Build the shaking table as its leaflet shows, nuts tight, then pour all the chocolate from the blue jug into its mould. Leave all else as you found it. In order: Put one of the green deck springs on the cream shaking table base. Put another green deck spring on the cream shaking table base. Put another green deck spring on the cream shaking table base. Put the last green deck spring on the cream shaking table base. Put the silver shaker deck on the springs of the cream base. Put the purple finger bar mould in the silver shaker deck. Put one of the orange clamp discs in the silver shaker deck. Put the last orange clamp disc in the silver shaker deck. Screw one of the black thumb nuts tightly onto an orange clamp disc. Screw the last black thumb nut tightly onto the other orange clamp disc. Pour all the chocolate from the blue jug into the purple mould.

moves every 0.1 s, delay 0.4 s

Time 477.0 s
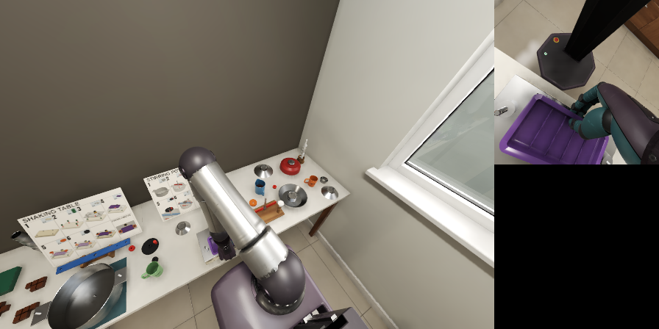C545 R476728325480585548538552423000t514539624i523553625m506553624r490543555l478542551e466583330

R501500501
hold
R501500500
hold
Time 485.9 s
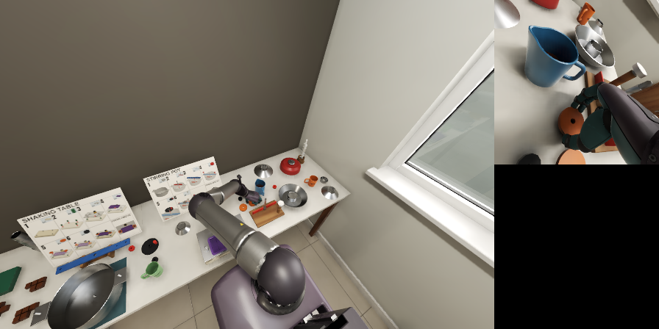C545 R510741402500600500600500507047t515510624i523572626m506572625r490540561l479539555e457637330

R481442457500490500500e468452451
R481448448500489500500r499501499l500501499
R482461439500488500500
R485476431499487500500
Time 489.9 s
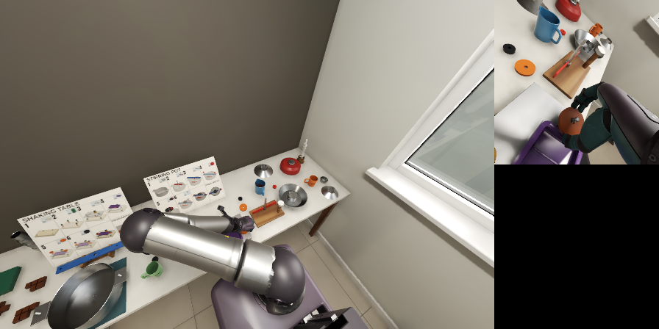C545 R496724348497600500583502556047t515510624i524572625m506572625r490542556l478542551e437602293

Rt500498500r500497503l501497503
Rt500503500i500506500m500506500r500499506l500499504
Rt500506500m500501500r500499504l500499503
Rr500500503l500501504
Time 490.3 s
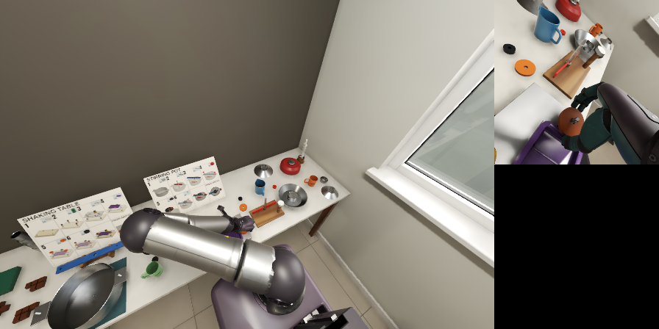C545 R496724348497600500583502556052t515507624i524574625m506574625r490542556l478542551e437602293

Rr500500502l501499504
Rr500500502l501499504
Rt500502500r500500502
Rr500500502
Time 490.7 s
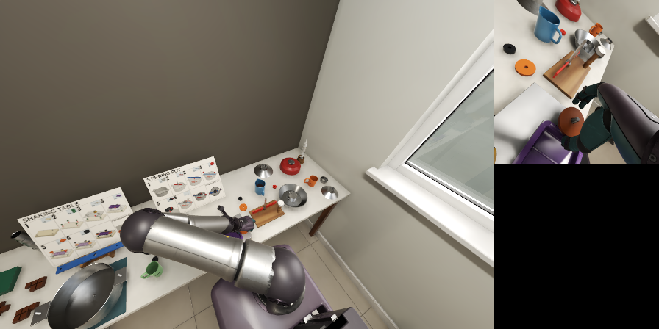C545 R496724348497600500583502556060t515508624i524583625m506583625r490540561l478540555e437602293

Rt500503500r500500502
hold
hold
Rt500503500
hold
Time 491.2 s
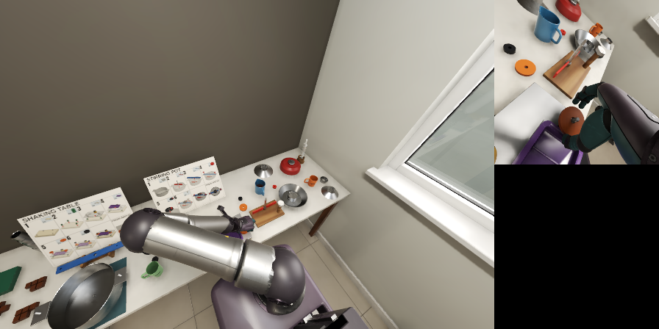C545 R496724348497600500583502556058t515510624i524583625m506583625r490540566l479539559e437602293

hold
R502489500t500497500i500506500m500506500
R502478502t500496500
R501467510t500495500
R501463521t500497500
R499463538
R499468554500500499500
R499484564
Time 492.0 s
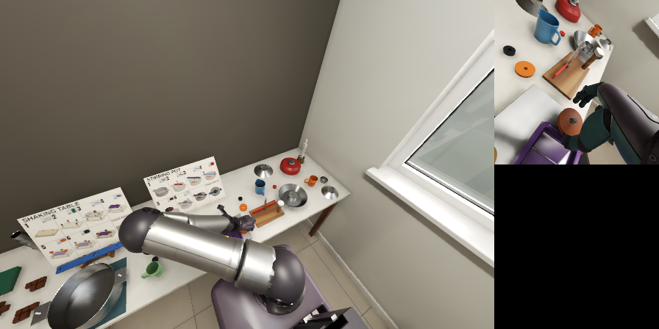C545 R497719349497600501583502556065t515507624i524588626m506588625r490540566l479539559e438597292

R500503566500500498500
R501528560
R501546552
R501554543
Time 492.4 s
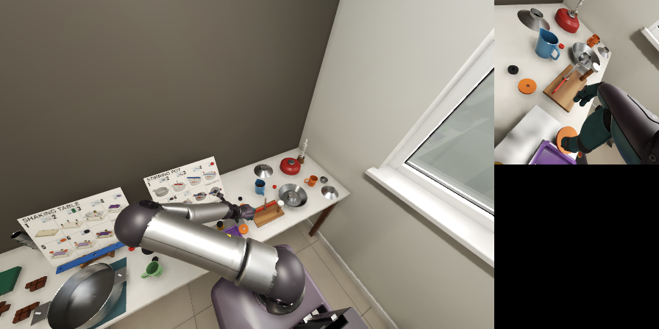C545 R496709360497600500583502556068t515505624i524588625m506588625r490540566l479539559e440592294

R500553535
R501545523501500500500
R501536512
R501522504
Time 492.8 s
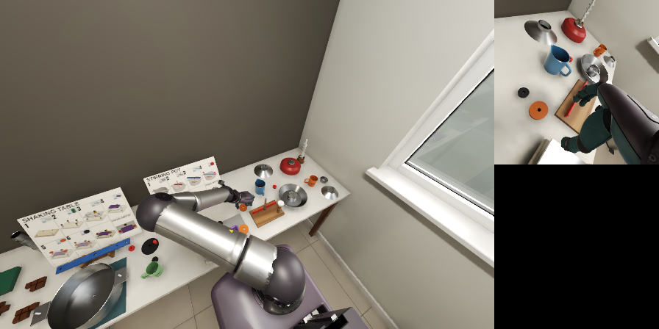C545 R496715381499600500583501556068t515505624i524588625m506588625r490540566l479539559e441604306

R501511501500500500500
R501503500
hold
hold
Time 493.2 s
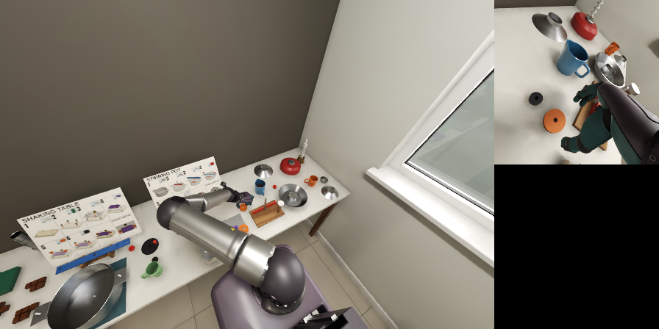C545 R496733391500600500583500556068t515505624i524588625m506588625r490540566l479539559e444623314

R499509502
R497518505
R496524505
R497523504
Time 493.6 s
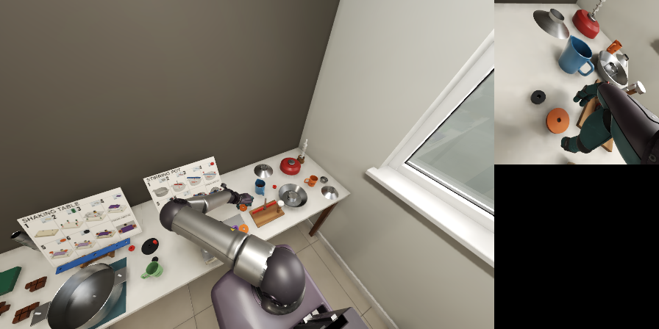C545 R496734391500600500583500556068t515505624i524588625m506588625r490540566l479539559e444624314

R499519502
R500515501
R501509500
hold
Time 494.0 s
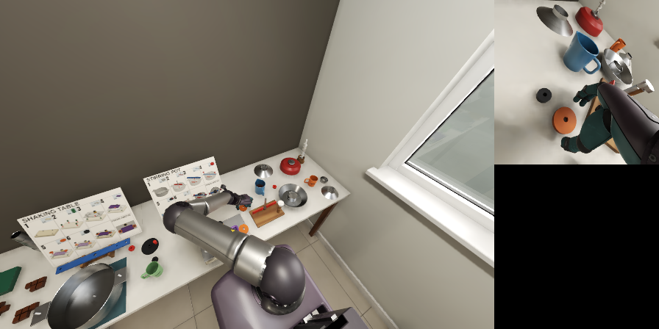C545 R494741393500600500583500556068t515505624i524588625m506588625r490540566l479539559e445631315

hold
Rt500505500i500495500m500495500
hold
Rt500505500
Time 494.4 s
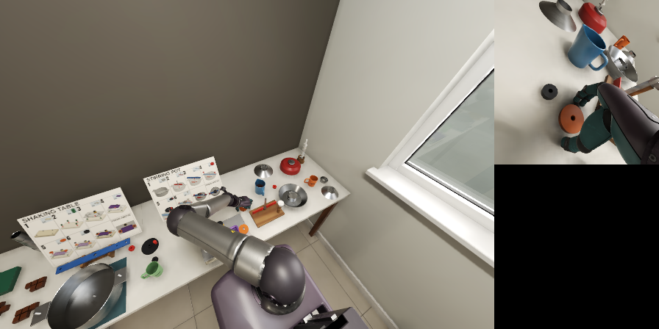C545 R494745393500600500583500556068t515505624i524588625m506588625r490540566l479539559e445635315

Rt500505500i500495500m500495500
Ri500495500m500495500
Rt500504500m500495500
Rt500504500i500495500m500495500
Rt500504500i500495500m500495500
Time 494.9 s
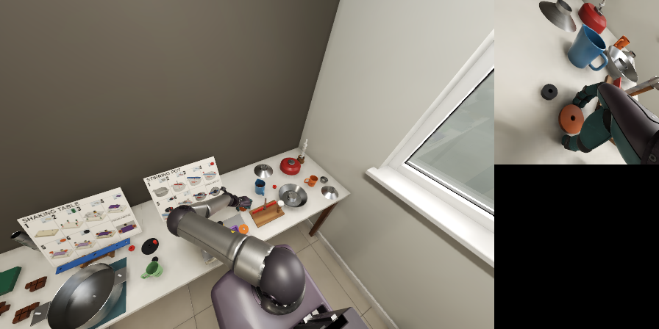C545 R494745393500600500583500556061t515509624i524584625m506585625r490540566l479539559e445635315

Rt500504500i500495500m500495500
Rt500499500i500495500m500501500
Ri500494500m500501500
Rt500501500i500499500m500499500
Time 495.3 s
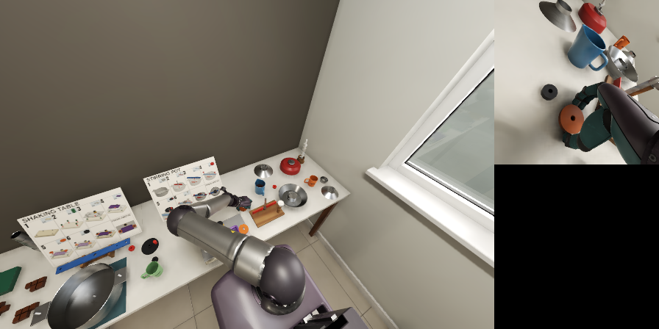C545 R494745393500600500583500556052t515513624i524581626m506579625r490540566l479539559e445635315

Rt501508499i499497499m500496499r500500499l500500499
Rt501514499i499495499m500493499r500500497l500500497
R501500499t501516498i499493499m500493498l501500497
R501495499r500500497
